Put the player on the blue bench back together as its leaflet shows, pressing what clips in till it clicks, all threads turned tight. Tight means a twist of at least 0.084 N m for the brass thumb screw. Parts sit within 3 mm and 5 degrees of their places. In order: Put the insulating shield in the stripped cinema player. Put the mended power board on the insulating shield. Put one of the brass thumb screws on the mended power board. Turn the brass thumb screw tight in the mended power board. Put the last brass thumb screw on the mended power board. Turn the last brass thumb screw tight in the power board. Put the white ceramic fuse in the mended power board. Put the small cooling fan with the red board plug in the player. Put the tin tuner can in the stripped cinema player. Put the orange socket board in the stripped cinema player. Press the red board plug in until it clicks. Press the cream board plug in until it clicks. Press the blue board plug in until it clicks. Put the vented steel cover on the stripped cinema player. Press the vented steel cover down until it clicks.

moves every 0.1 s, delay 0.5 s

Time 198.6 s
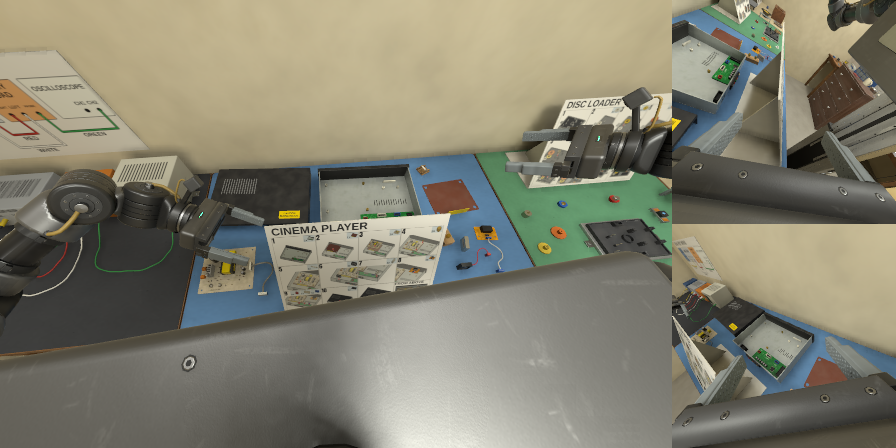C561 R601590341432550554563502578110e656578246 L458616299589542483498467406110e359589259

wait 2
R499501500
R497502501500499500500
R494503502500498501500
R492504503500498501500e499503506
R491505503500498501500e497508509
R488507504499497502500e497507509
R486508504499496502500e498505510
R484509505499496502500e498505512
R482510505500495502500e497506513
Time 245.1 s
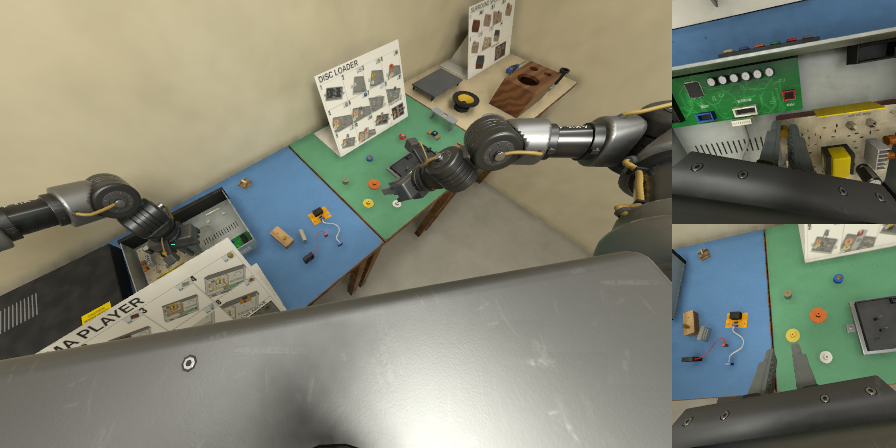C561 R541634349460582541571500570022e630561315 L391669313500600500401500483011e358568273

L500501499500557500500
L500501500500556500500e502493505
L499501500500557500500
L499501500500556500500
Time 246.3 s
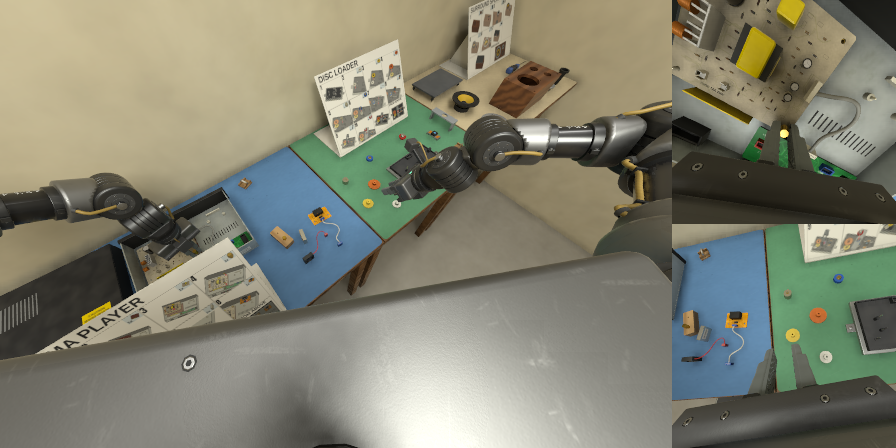C561 R541635349460582541571500570022e630561315 L391669313500600500565500576011e359560278

L500501500500557499500e499503498
L500501500500557500500
L500501500501556500500
L501501500500556499500e499502498
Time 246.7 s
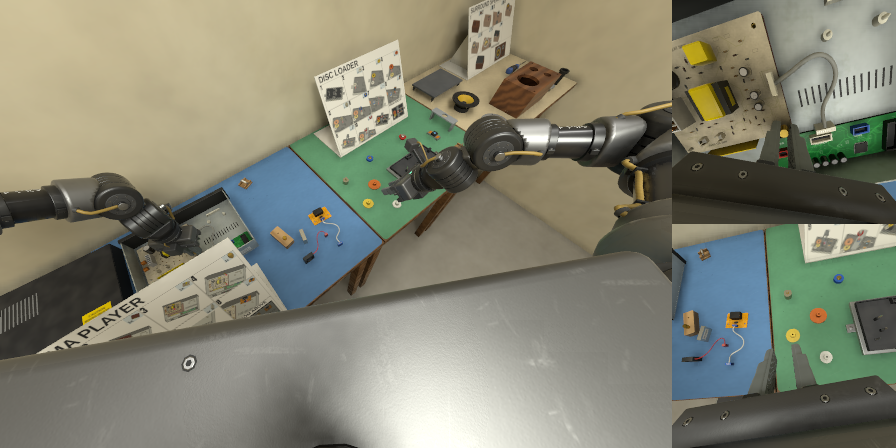C561 R541635349460582541571500570022e630561315 L391670313500600500600500506011e360560279

L501501500500556500500
L501501500500556500500
L501501500500556499500
L501501500500557499500
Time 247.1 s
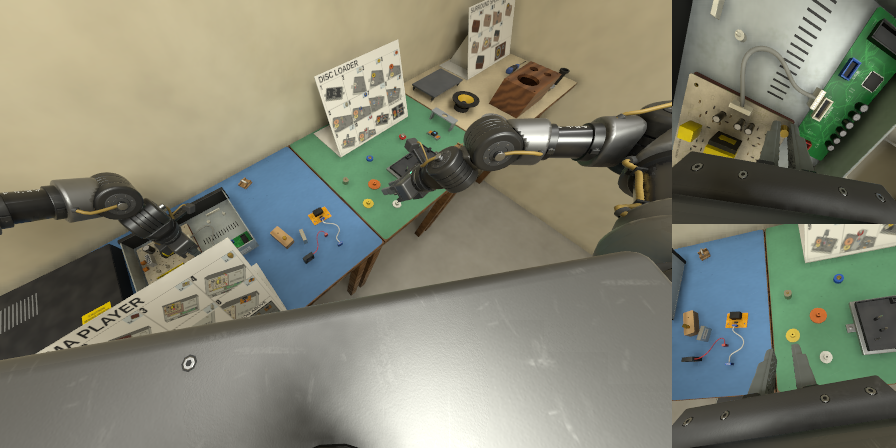C561 R541634349460582541571500570022e630561315 L391669313500600500573500431011e360560278

L501500500500553500500e507485512
L500500500500534500500
hold
L500500499500502500500
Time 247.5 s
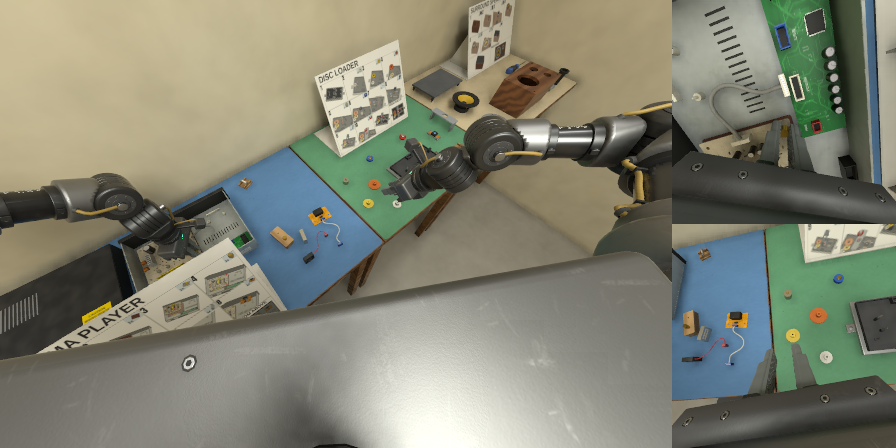C561 R541635349460582541571500570022e630561315 L391670313500600500500500400011e360560279

hold
hold
L500500499500500500510
L500500500500500500508
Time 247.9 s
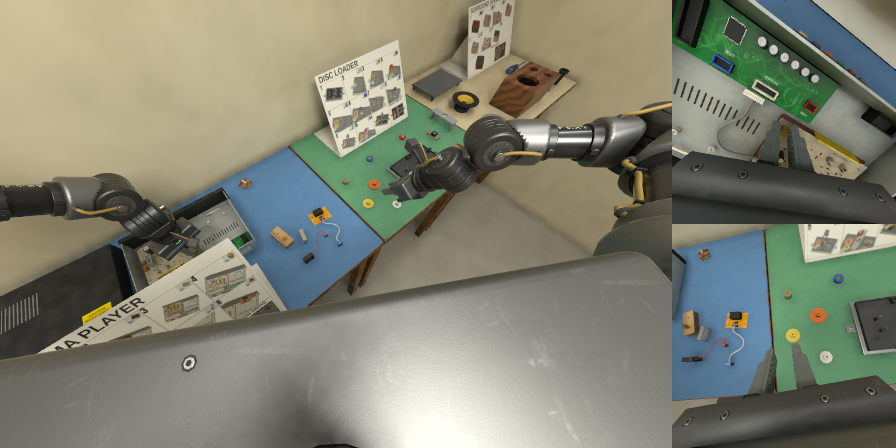C561 R541635349460582541571500570022e630561315 L391670313500600500444500417011e362555282

hold
hold
hold
hold
L501500500500488500500
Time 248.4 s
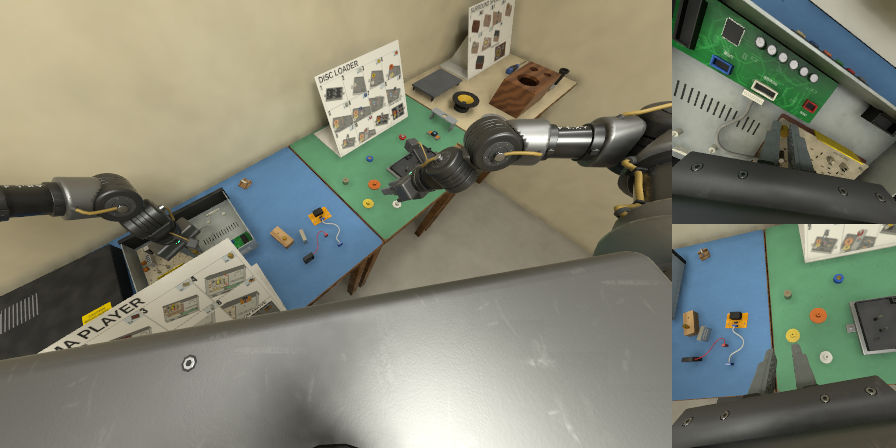C561 R541635349460582541571500570022e630561315 L391670313500600500443500418011e362555282

L501499500500466500500e496511493
L500499499500449500500
L499499499500443500500
L500500500500443500500
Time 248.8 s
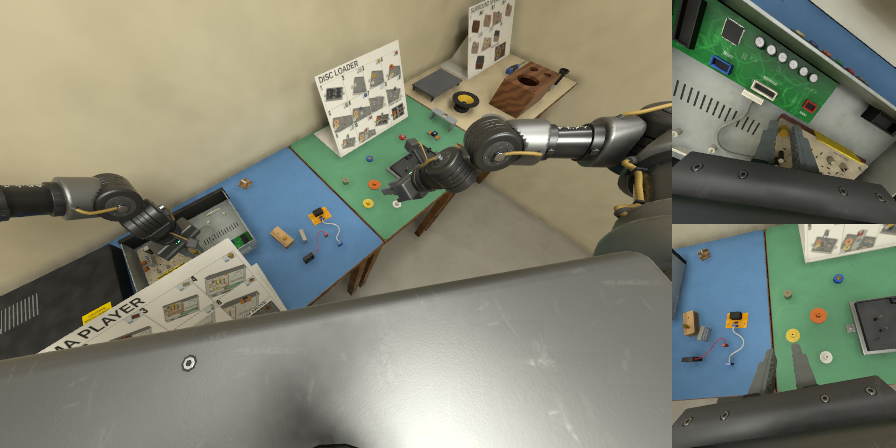C561 R541635349460582541571500570022e630561315 L391670313500600500443500418019e362555282

L500500500500443500500
L500500500500443500500e498505496
L500500500500443500500
L500500501500443500500
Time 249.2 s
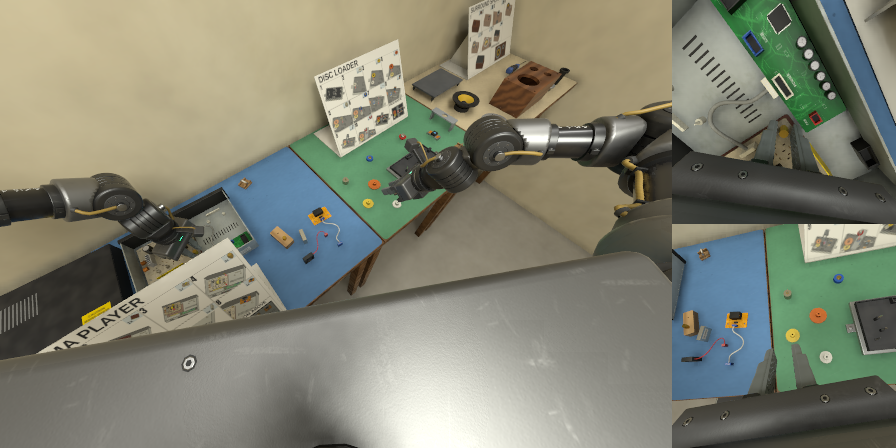C561 R541635349460582541571500570022e630561315 L391669313500600500492500400019e360558279

L500500500500443500500
L500500500500443500500
L500500500500443500500
L500500500500442500500e499504497
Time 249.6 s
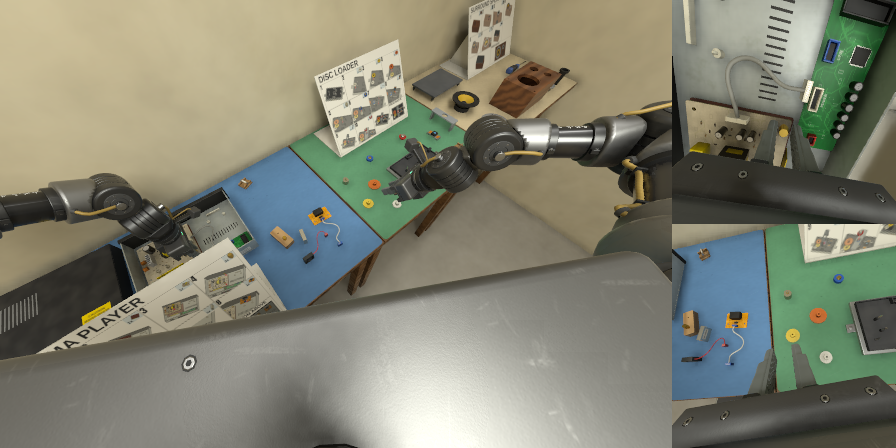C561 R541635349460582541571500570022e630561315 L391669313500600500567500426019e359561277

L500500499499442500500
L501499500500443500500
L500500500500443500500
L500500500500443500500
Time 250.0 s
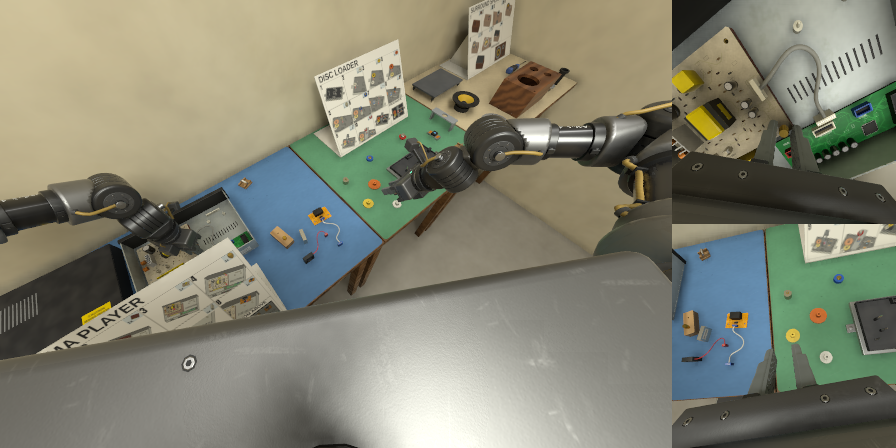C561 R541634349460582541571500570022e630561315 L391669313500600500600500498019e358564275

L500500500500443500500e500505498
L500500500499443500500
L500500500499443500500
L500500500500443500500e500504498
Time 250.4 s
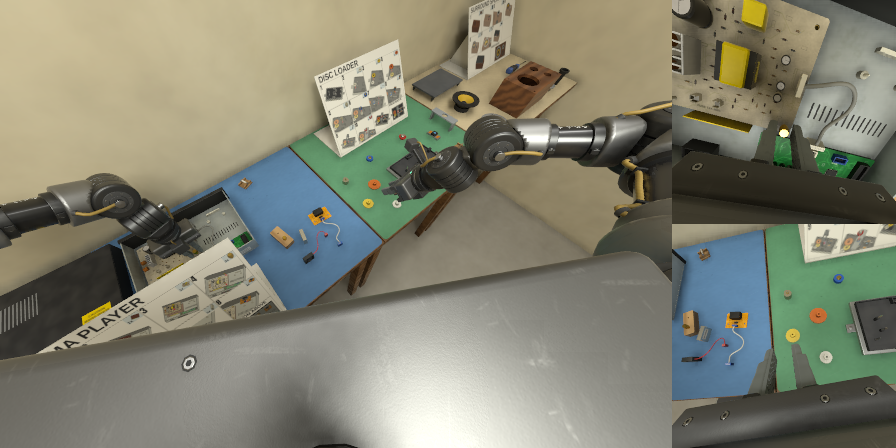C561 R541635349460582541571500570022e630561315 L391669313500600500569500573019e358567273

L500500500500443500500
L500500499500443500500e500502499
L500500499500444500500
L500500500500443500500
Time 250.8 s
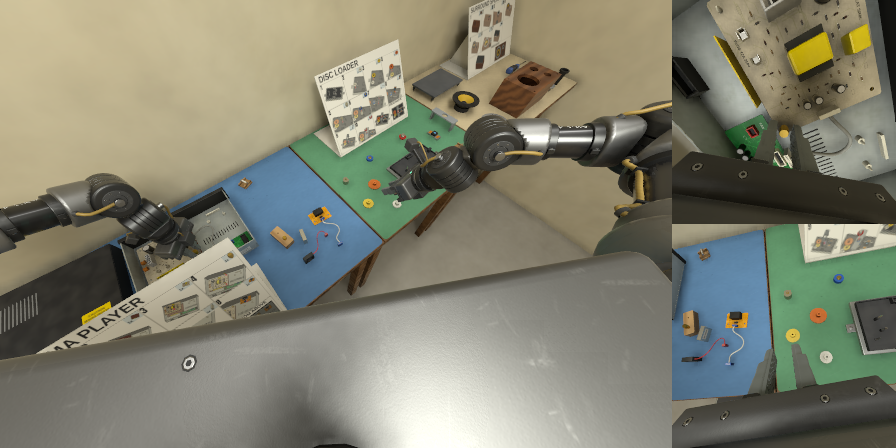C561 R541634349460582541571500570022e630561315 L391669313500600500493500600019e358569272

L500500500499442500500
L500500500499443500500
L500500501500443500500e500503498
L500500500500443500500
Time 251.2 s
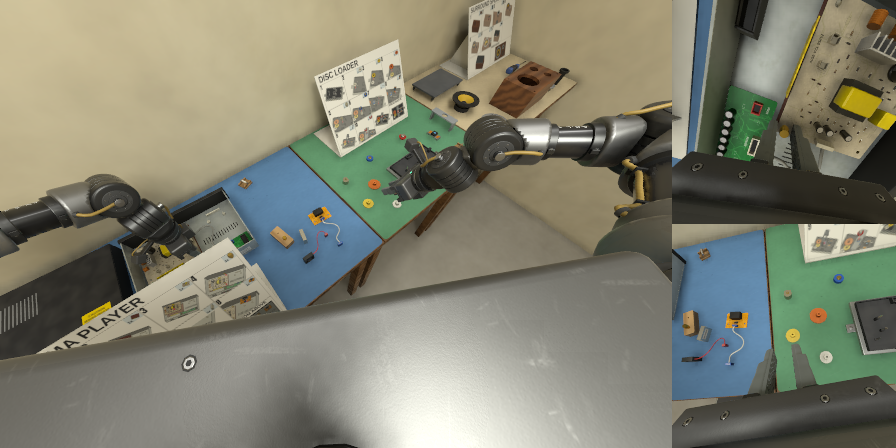C561 R541634349460582541571500570022e630561315 L391669313500600500422500563019e358571271

L500499500500443500500
L500500499500455500500
L500500499500477500500
L500500500
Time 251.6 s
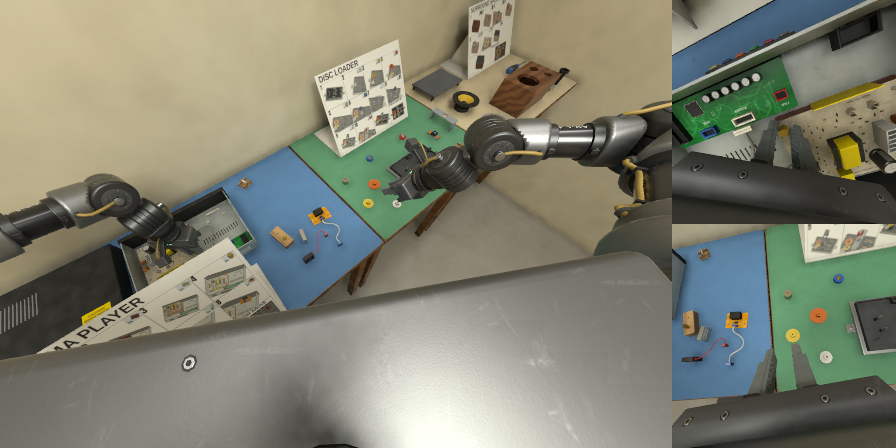C561 R541634349460582541571500570022e630561315 L391669313500600500401500486019e358574270

hold
hold
L501500500500500500480
hold
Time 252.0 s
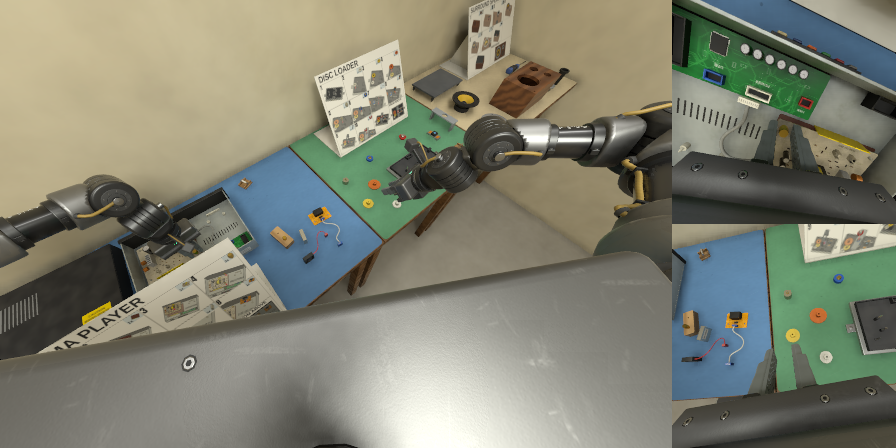C561 R541635349460582541571500570022e630561315 L391669313500600500434500425019e358576269

hold
hold
L500500500500504500500
L500500500500523500500
L500500500500544500500e500494504
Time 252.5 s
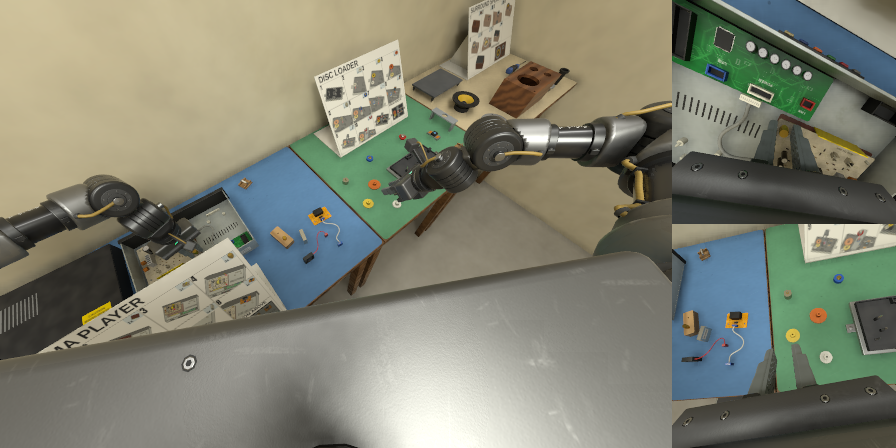C561 R541635349460582541571500570022e630561315 L391669313500600500435500424018e358576268

L500500500500554500500
L500500500500556500500
L500500500500556500500
L500500500500557500500e500492504
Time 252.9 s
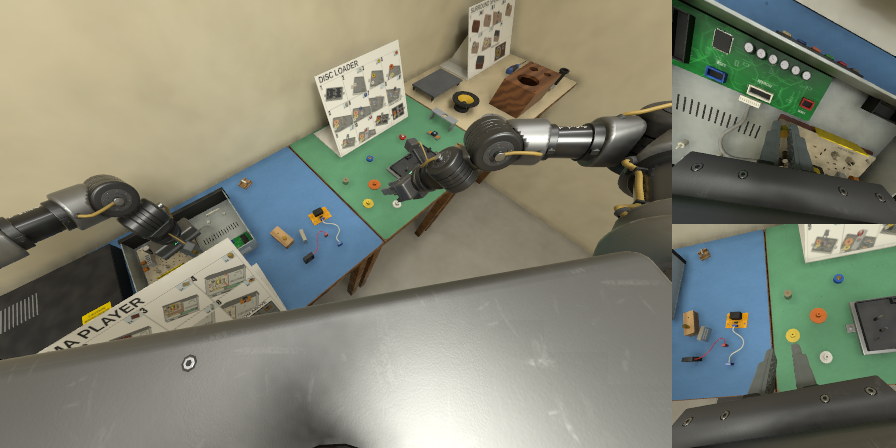C561 R541635349460582541571500570022e630561315 L391669313500600500431500428011e358576269

L500500500500557500500
L500500500500557500500
L500500500500557500500
L500500500500556499500
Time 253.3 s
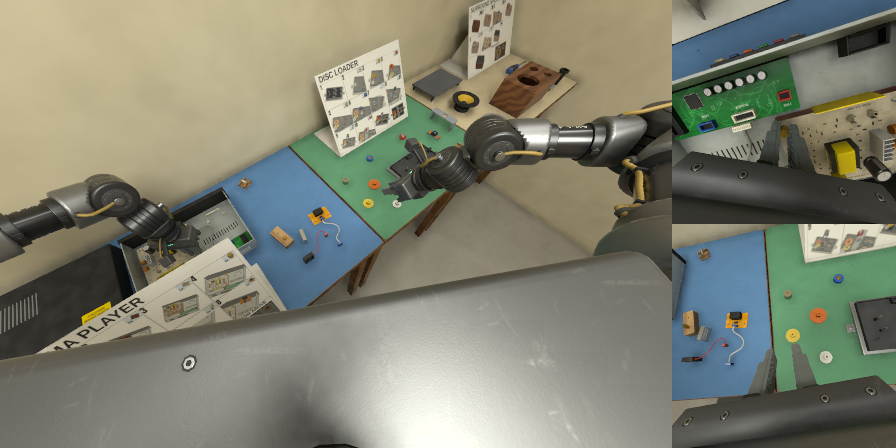C561 R541634349460582541571500570022e630561315 L391669313500600500400500497011e358574270

L501500500500558499500e500492504
L501500500500558500500
L501499500501556500500
L501499500500557500500
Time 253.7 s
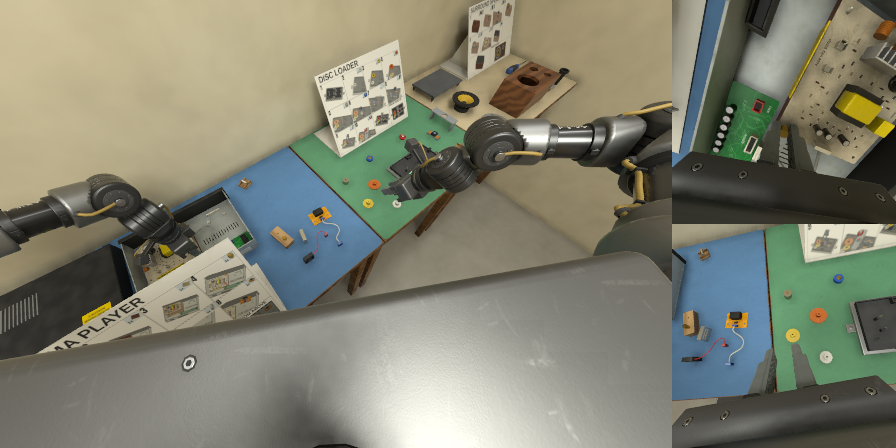C561 R541635349460582541571500570022e630561315 L391669313500600500430500571011e358571271

L501499500500558500500e501491505
L501499500500557499500
L501499500500557499500
L501499499500557500500
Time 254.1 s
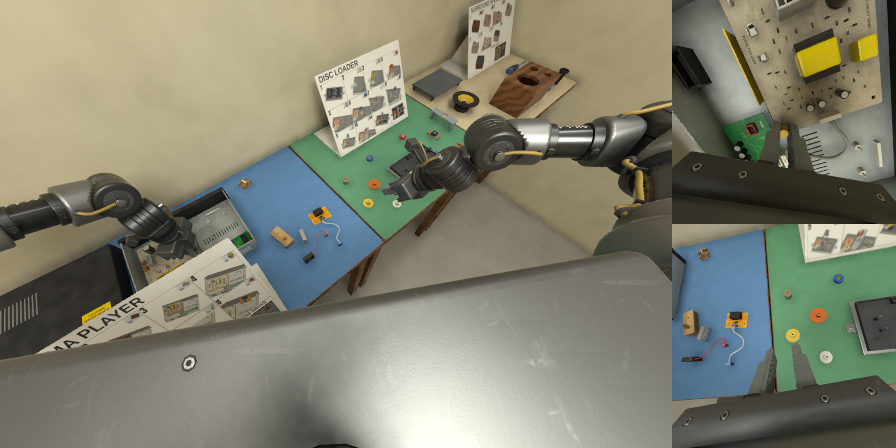C561 R541634349460582541571500570022e630561315 L391669313500600500504500600011e358569273

L500499499500557500500
L500499499500557499500e501492504
L500499499500557499500
L500499499500556500500
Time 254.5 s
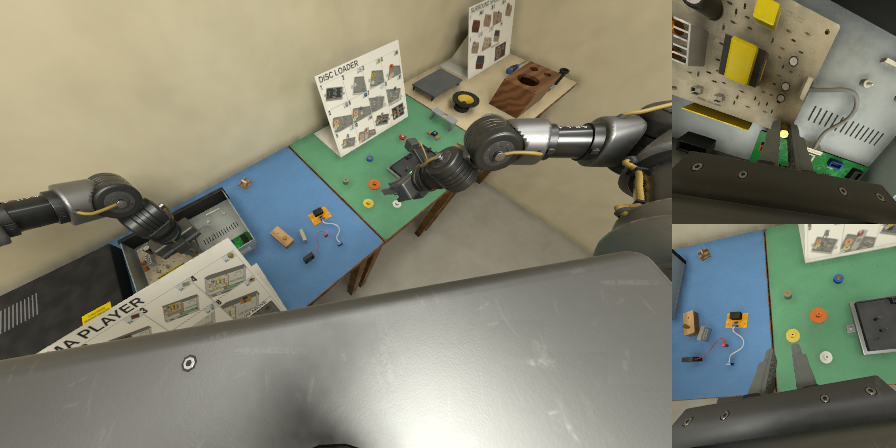C561 R541634349460582541571500570022e630561315 L391669313500600500576500565011e358566275

L500499499500557500500
L500499500500557500500e502491505
L500499500500557500500
L500499500500557499500e499498499
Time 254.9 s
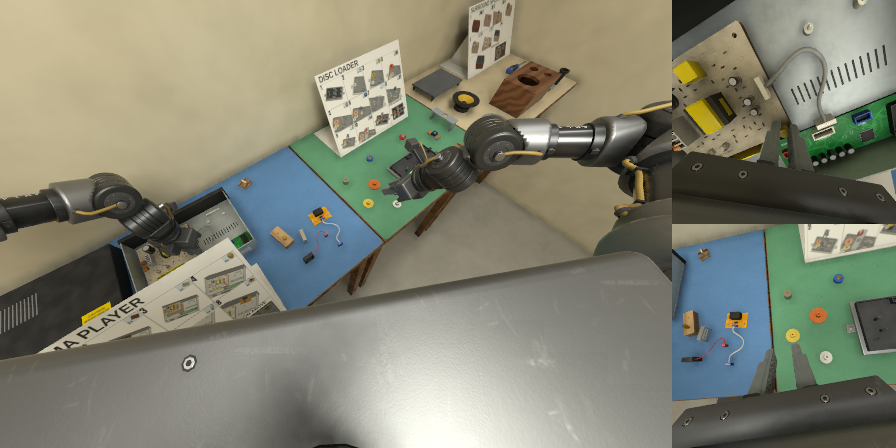C561 R541635349460582541571500570022e630561315 L391669313500600500599500488011e359563276

L500499500500557499500
L500499500500557500500
L500499500501553500500
L500499500501549500500e505487509
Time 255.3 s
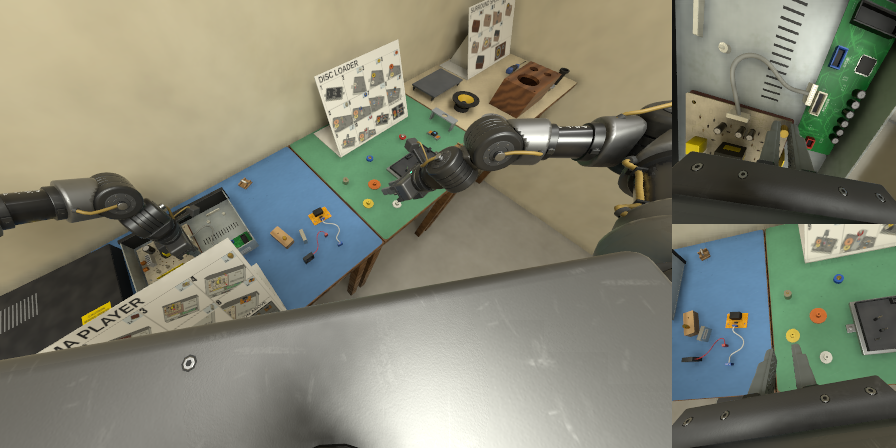C561 R541635349460582541571500570022e630561315 L391670313500600500550500413011e360560279

L500499500500536500500e507484512
L500499500500517500500
hold
hold
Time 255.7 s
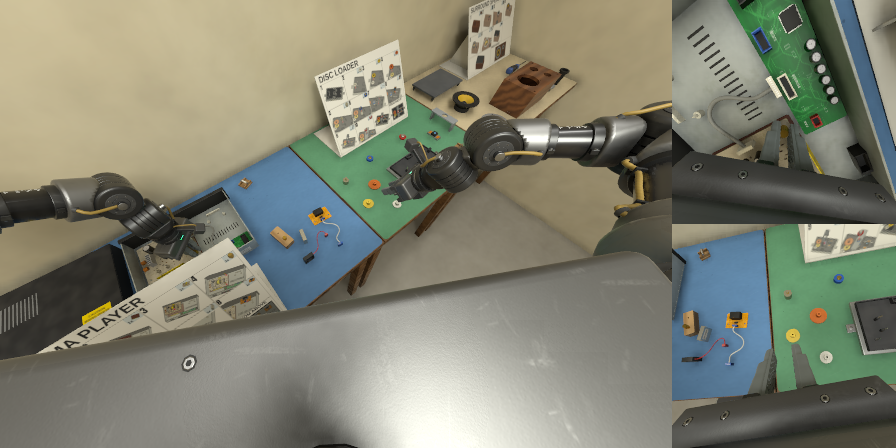C561 R541635349460582541571500570022e630561315 L391670313500600500481500402011e360559279

hold
hold
hold
hold
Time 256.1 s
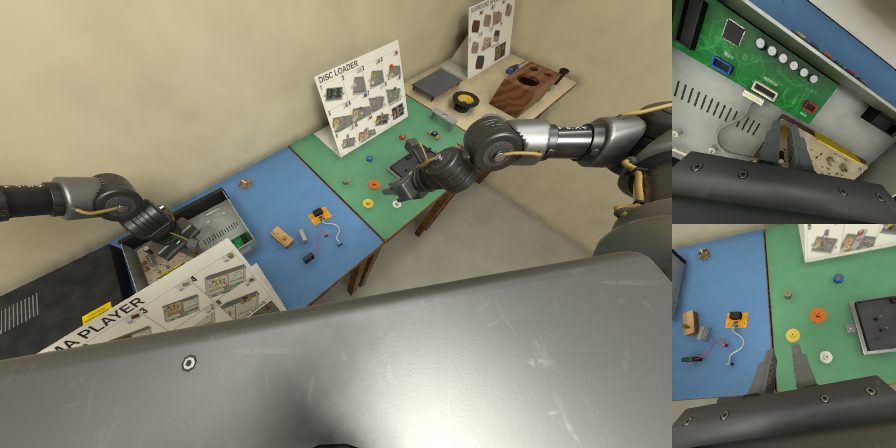C561 R541635349460582541571500570022e630561315 L391670313500600500443500418011e362555282

L500498500
hold
hold
L500498500500500500510
L500498500500500500508
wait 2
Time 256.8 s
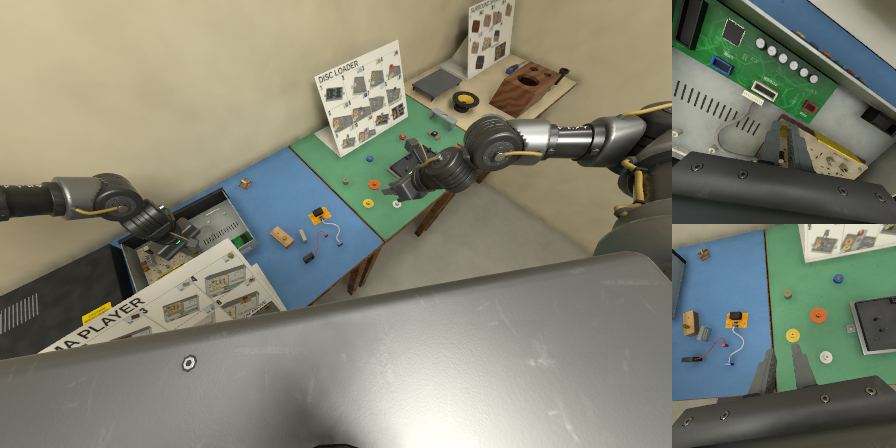C561 R541635349460582541571500570022e630561315 L391670313500600500443500418011e362555282

L500500500500495500500
L500500500500475500500e496508494
L500500500500455500500
L500500499499445500500
L500500500500443500500
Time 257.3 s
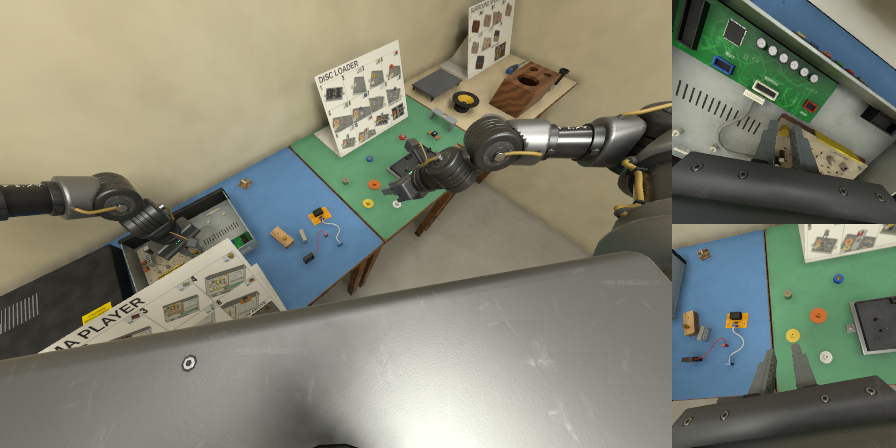C561 R541635349460582541571500570022e630561315 L391669313500600500443500418019e362555282

L500500499500444500500
L500500499500444500500
L500500500500443500500
L500501500499442500500
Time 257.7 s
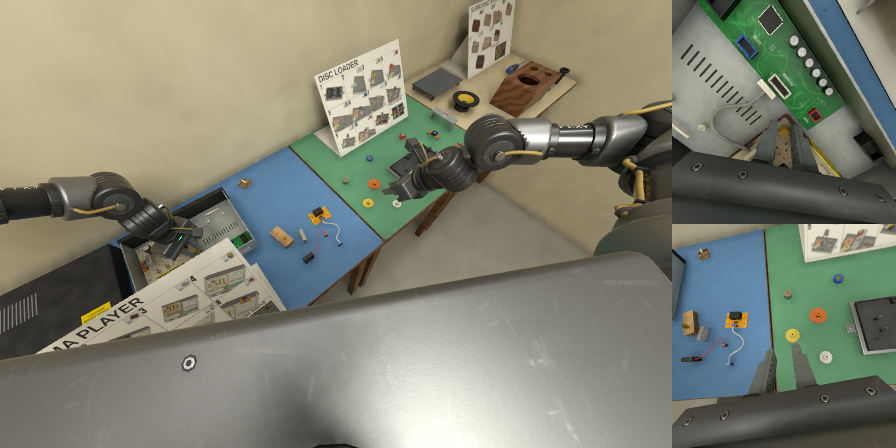C561 R541634349460582541571500570022e630561315 L391669313500600500484500401019e361557280

L500500500500443500500e500506498
L500500500500443500500
L500499500500442500500
L500500499499443500500
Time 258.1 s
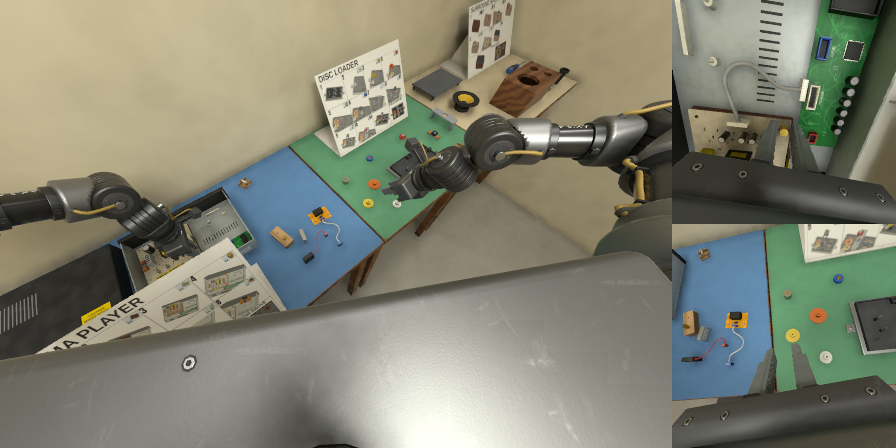C561 R541634349460582541571500570022e630561315 L391669313500600500561500420019e359561277

L500500500500443500500e500505498
L500500500500443501500
L500500500500444500500
L501500500500443500500
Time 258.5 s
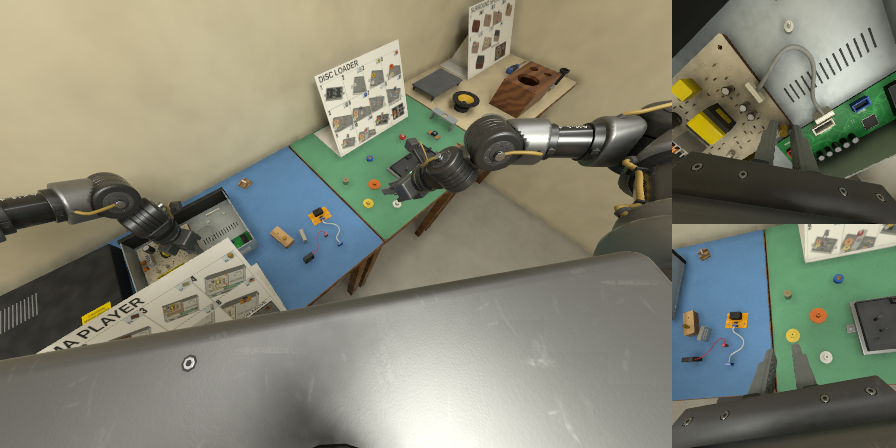C561 R541634349460582541571500570022e630561315 L391669313501600500600499491019e358564275

L500500500499443500500
L500500500499443500500e500505498
L500500499500443500500
L500500500500443500500
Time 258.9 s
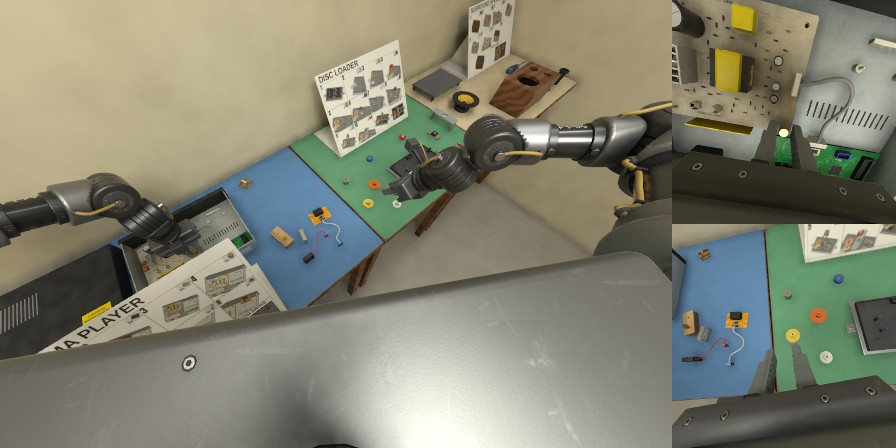C561 R541635349460582541571500570022e630561315 L391669313500600500575500567019e358566274

L500500500500443500500e500500500
L500500500499443500500
L500500500499443500500
L500500499500443500500
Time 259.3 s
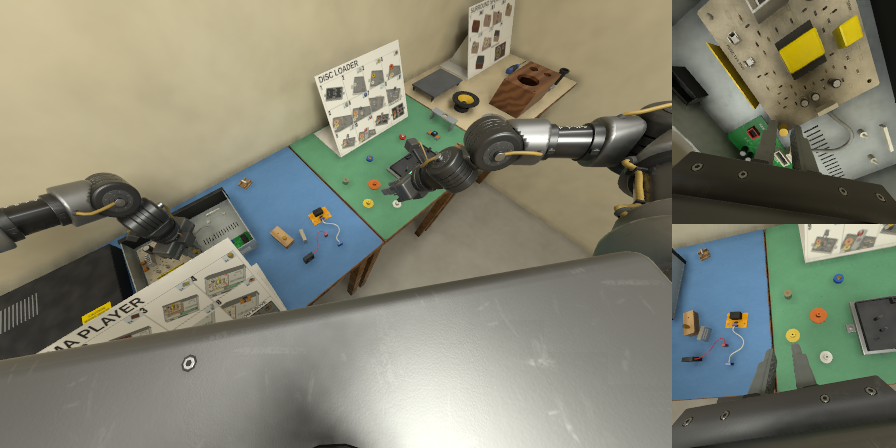C561 R541635349460582541571500570022e630561315 L391669313500600500501500600019e358569272

L500500500500443500500
L500500500500443500500e500504498
L500500500500443500500
L500499500500442500500
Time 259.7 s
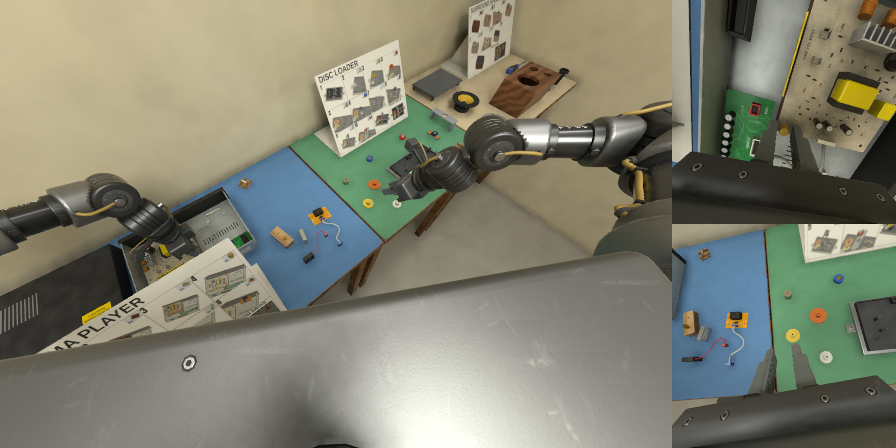C561 R541635349460582541571500570022e630561315 L391669313501600500428501569019e358570272

L500500500499443500500
L500500500500449500500
L500500500500468500500
L500500500500488500500
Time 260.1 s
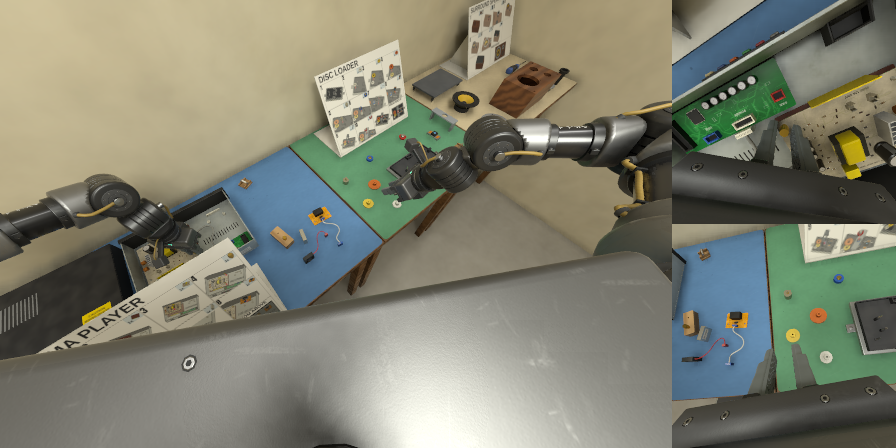C561 R541635349460582541571500570022e630561315 L391669313500600500400500494019e358573270

hold
hold
hold
hold
